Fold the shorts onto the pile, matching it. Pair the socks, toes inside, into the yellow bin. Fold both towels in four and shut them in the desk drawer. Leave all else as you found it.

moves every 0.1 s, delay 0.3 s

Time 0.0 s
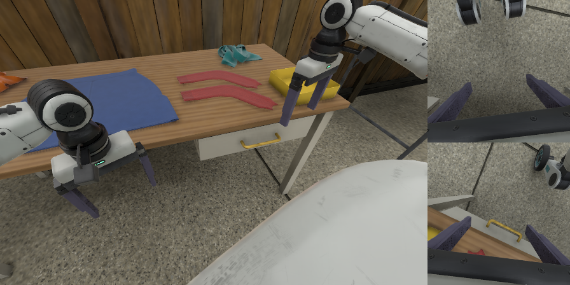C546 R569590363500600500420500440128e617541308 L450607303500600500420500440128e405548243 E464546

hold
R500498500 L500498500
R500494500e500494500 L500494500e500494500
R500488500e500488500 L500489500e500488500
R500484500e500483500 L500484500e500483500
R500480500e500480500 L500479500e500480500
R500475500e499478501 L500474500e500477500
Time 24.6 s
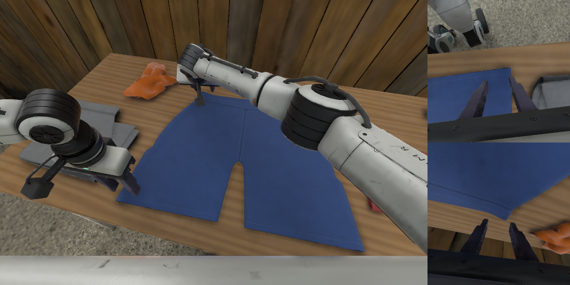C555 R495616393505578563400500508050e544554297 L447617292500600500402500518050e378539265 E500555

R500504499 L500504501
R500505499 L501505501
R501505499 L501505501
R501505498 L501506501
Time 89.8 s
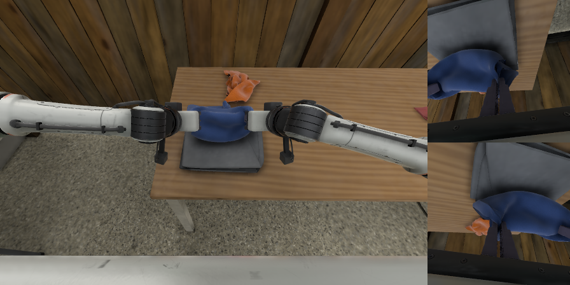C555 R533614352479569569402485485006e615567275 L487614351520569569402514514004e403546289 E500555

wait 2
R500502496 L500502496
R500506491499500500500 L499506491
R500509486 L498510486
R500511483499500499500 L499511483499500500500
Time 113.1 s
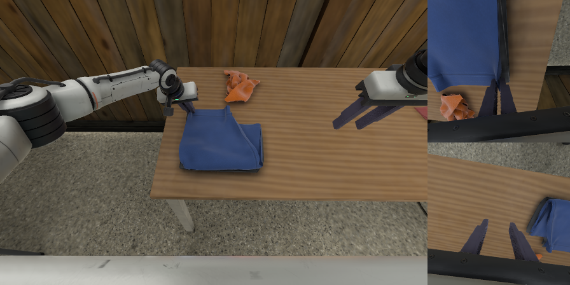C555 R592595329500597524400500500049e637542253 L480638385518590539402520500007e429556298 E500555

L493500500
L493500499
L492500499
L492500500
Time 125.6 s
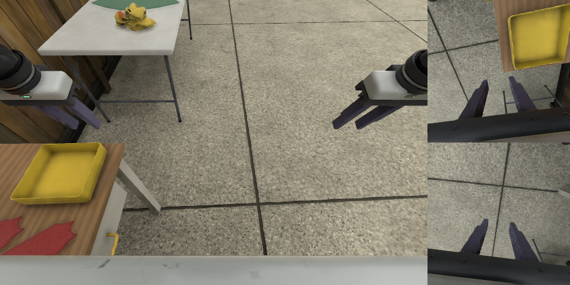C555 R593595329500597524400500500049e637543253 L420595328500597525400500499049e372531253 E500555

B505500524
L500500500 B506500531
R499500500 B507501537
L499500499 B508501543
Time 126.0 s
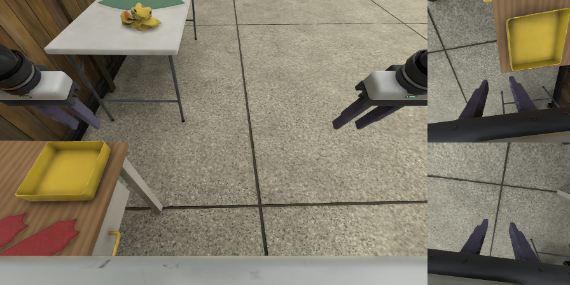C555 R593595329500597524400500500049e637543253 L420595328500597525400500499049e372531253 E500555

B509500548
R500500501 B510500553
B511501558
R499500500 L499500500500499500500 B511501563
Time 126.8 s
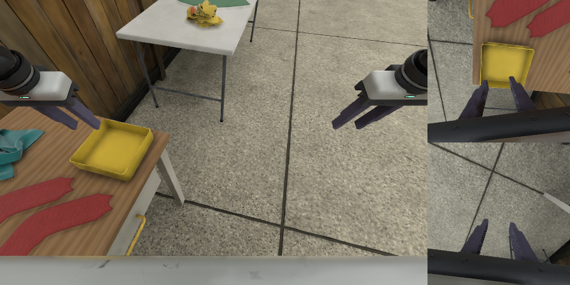C555 R592595329500597524400500500049e637543253 L419595327500597525400500499049e372531252 E500555

B514501579
B514501580
B515501581
B515501582
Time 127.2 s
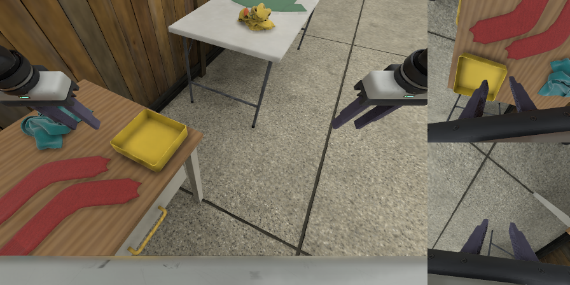C555 R592595329500597524400500500049e637543254 L419595327500597525400500499049e372531252 E500555

B515501582
B515501582
L500500499 B515501581
B514501579
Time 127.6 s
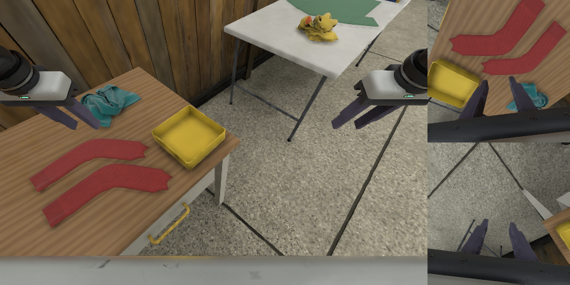C555 R592595329500597524400500500049e637543254 L419595327500597525400500499049e372531252 E500555

B514501576
B513501574
B513501571
B512501567
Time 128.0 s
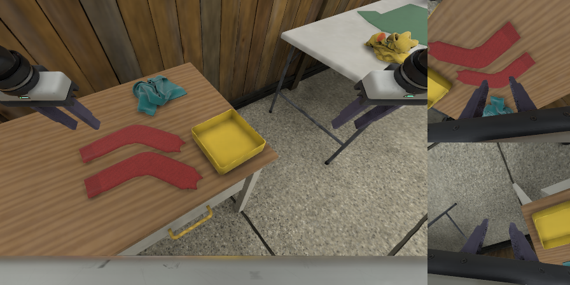C555 R592595329500597524400500500049e637543254 L419595327500597525400500499049e372531252 E500555

B511500562
B510500558
R501500499 L501500500 B510501553
B509501548
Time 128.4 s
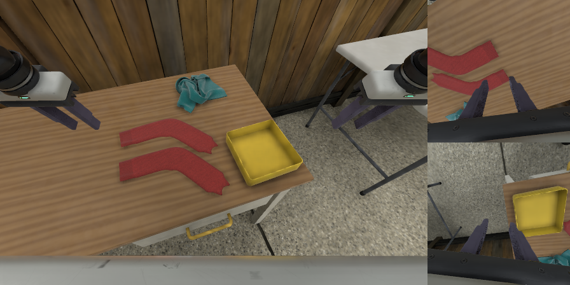C555 R592595329500597524400500500049e637543254 L419595327500597525400500499049e372531252 E500555

B508500543
B507500537
B505500530
L500500501 B504500523
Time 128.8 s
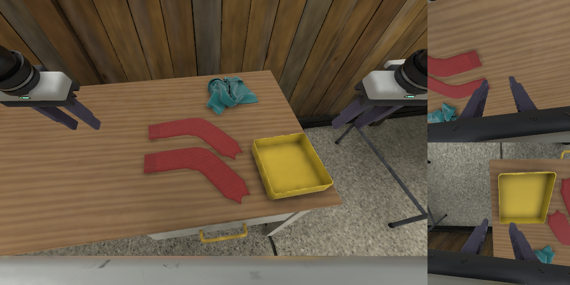C555 R592595329500597524400500500049e637543253 L420595327500597525400500499049e372531252 E500555

B503500517
R501500499 L501500501 B502500511
L501500500
hold
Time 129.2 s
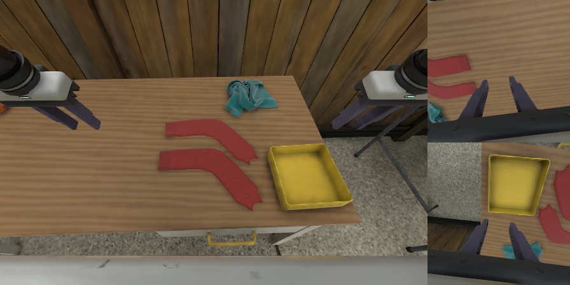C555 R592595329500597524400500500049e637543253 L420595328500597525400500499049e372531253 E500555

hold
hold
R500500500
L500500500500501500500
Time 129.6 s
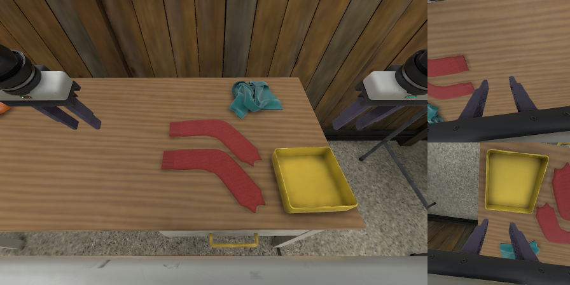C555 R592595329500597524400500500049e637543253 L420595328500597525400500499049e372531253 E500555

hold
hold
R491500502499503501500 L505500510
R481501504498507501500 L510501521500499499500
R472504507498511502500 L516504532501499499500
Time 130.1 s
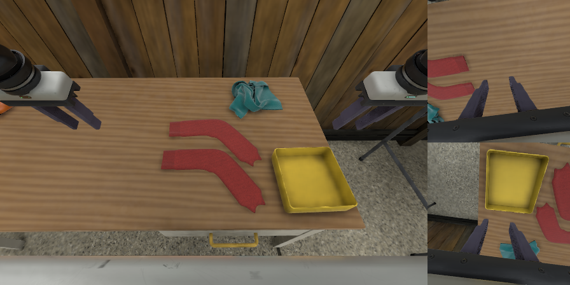C555 R592595329500597524400500500049e637543253 L420595328500597525400500499049e372531253 E500555

R465506508497514503500 L520507539501499499500
R463508508496516503500 L521509540501498499500
R464511508496516503500 L521512539502498499500
R466514507497516503500 L521515536502498499500e524503530
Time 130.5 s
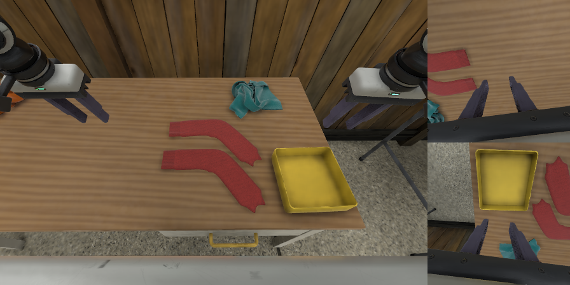C555 R587595330501597522400499507049e633545260 L423595334501597525400501499049e376531261 E500555

R468516506497516503500 L522517533502498499500e524502526
R471517506497515504500e480509520 L521519529502499499500
R472519505497515504500 L520521526502499499497
R473520504497515503500 L520522522502498498500
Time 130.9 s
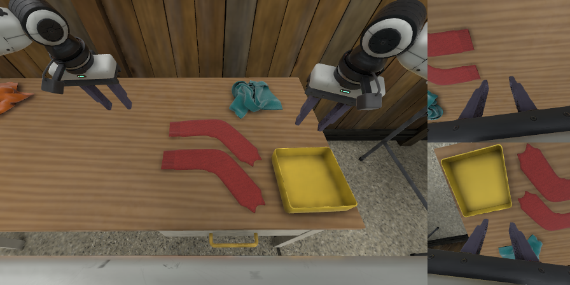C555 R569601333501599516406495534049e624549274 L434602353501597526400503496049e387533276 E500555

R475524502496515503500 L520525519
R478524502497516504500 L519525516502498499500
R480525501497516504500 L520526511502498499500
R481528500497513503500 L520529506
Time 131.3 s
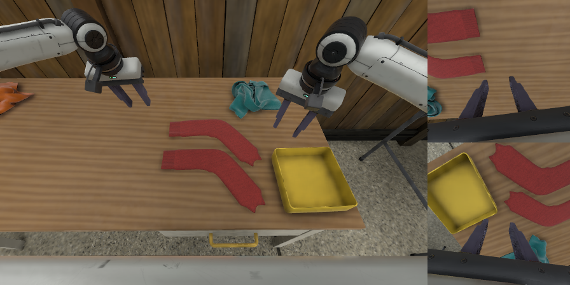C555 R556609336500599510417494556049e614554282 L443610365503596528400505493049e397535286 E500555

R482533500498510502500 L520533503501499499500
R484540500 L519537501
R488544500 L517538501
R492537500 L513532501
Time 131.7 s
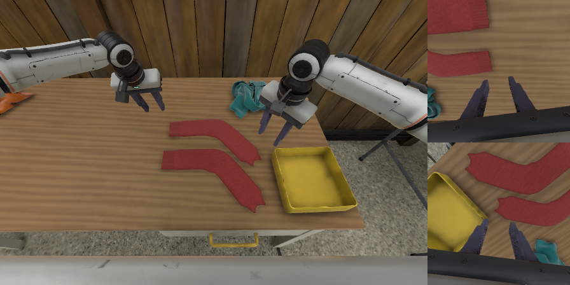C555 R547621336497600505433494574049e607561285 L452622370503596529401506491046e406542292 E500555

R495526500 L509523500
R497513500 L504511500
R500504500
L500499500
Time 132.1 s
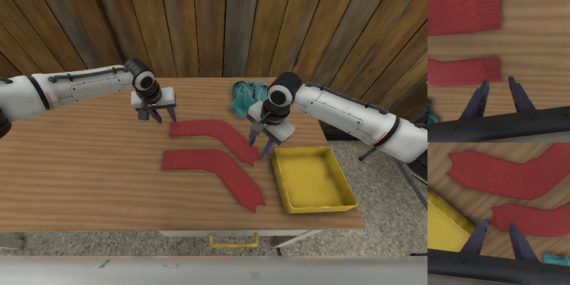C555 R542637336496600504436494577049e602569285 L459637371504596529401507490046e413551294 E500555

hold
R500500500 L500500500
R499501501 L501501500
R499503501500501500500 L502503500
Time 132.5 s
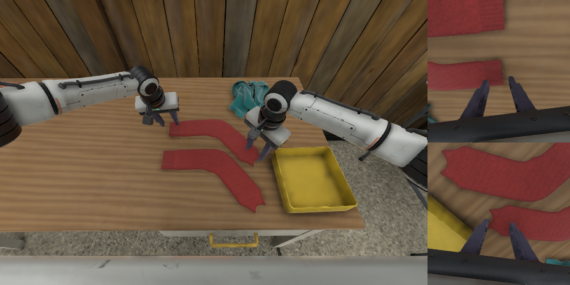C555 R541642336496600505436494577049e601570285 L460641371504595530401507490046e414552294 E500555

R498505502 L503505501
R498506502e498499502 L504506501
R498507502 L505507500
R499507502 L503508500
R499508501 L501508500e503501500
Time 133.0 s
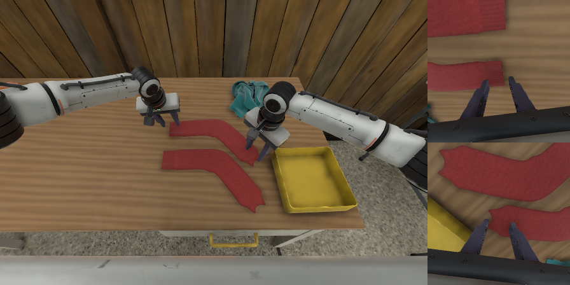C555 R540643337496600505437494577049e600571285 L461642371504595530401507490046e415553294 E500555

R500508500 L501507500e503499501
R500506500 L501505501e502503499
R500504500 L500505500e501503499
R500502500
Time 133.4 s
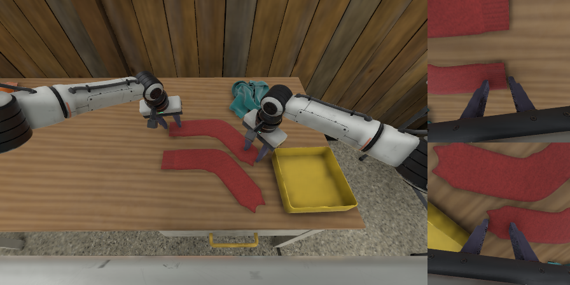C555 R539646337496600505437494577049e599571285 L462646371504595530401507490046e417555295 E500555

hold
hold
hold
R500501500
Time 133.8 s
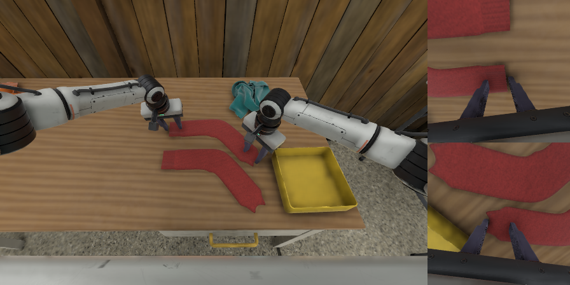C555 R539648337496600505437494577049e598572285 L462648371504595530401507490046e418555295 E500555

R501503500 L500502501
R501505500 L500503501
R500504500 L501503500
R500505499 L500503501
L500504502
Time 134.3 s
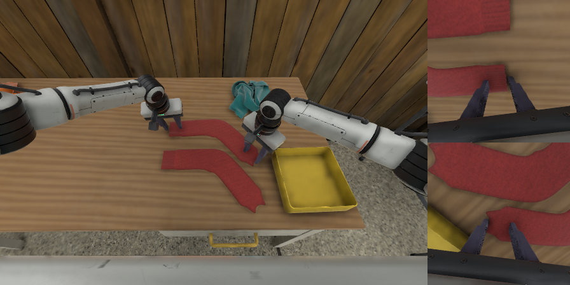C555 R540649337496600505437494577049e598572285 L462648371504595530401507490046e418556295 E500555

R500504500 L500505502
hold
R500504500500500501493 L501504501501501499493
R499504501501500501500 L502503501
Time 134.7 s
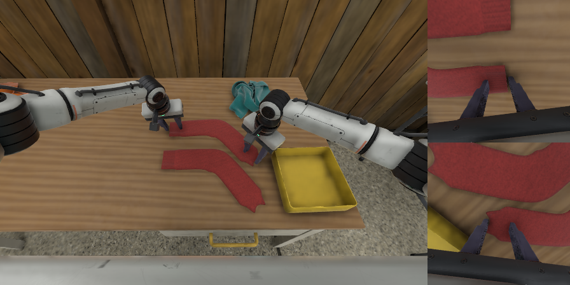C555 R540649338496600505437494577049e598572285 L463649372504595530401507490046e419556296 E500555

R498504503501500501492 L504503502500501498492
R497504504501500502500 L505503502500501497500
R496503504501500502492 L505503501501500497492
R497503503502499502500 L506503501
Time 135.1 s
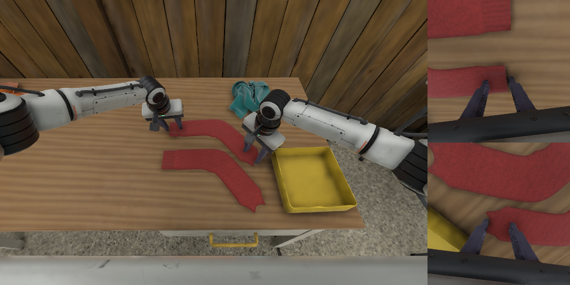C555 R540649338496600506437493577050e598572285 L463649372503595530401507490047e419556295 E500555

R497503503502499502492 L505503501500500497492
R497503503502500502500 L507503501
R496503504502500503492 L505503501500500496492
R497503504503500503500 L506503501501500495500
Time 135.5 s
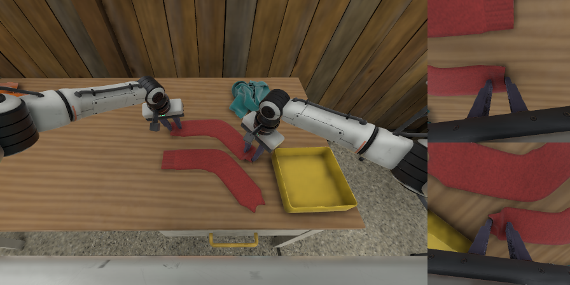C555 R539649339494600507437491577034e598573285 L464648372506595531401509490031e419557295 E500555

R498503503503500503492 L504503500501500496493
R498503502503500503500 L505503500500501496500
R499503501502500502496 L503503500500501497497
hold
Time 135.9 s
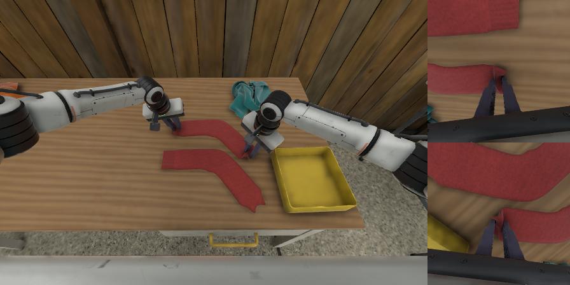C555 R537649341491599511437486576018e599573284 L466648372510595531401514490016e418557295 E500555

R500503500500500500497 L501503500500500500497
R500504501
hold
R500504500 L500504500
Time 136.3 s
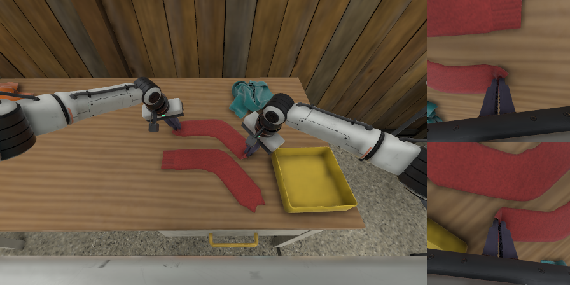C555 R537649341489598514438482576004e601574283 L467648372514594531402518491005e417558294 E500555

hold
hold
hold
R500505500
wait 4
R500501499 L500500500
R500496498 L499496499
R500489497 L499489497
R499483495 L500483495
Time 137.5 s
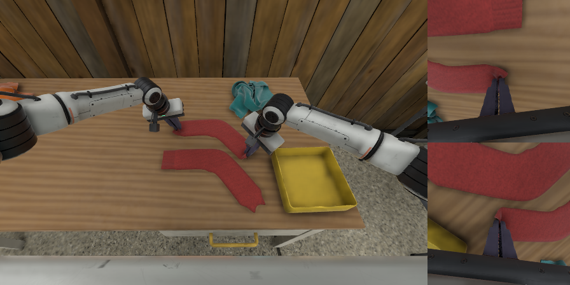C555 R537649341489598514438482576003e600574283 L467649372514594532402517491004e417558294 E500555

R499482493 L500482493
R499484491 L499484492
R499485489499501500500 L499485491
R500486487 L500486488
